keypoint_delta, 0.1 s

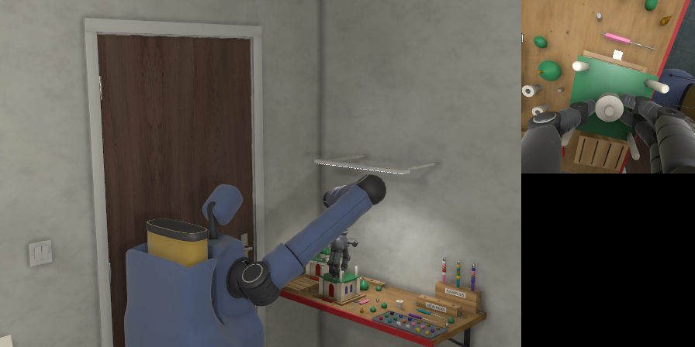R 354 926 2914, -2 100 -1, -59 -2 -81, 38, tips 0 -31 176, 15 30 178, -15 30 178. Base. Camera 1049, 0 16 99, 100 1 0

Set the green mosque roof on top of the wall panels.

R500494500502500503496500496t500498500i500503500m500503500 B500500500
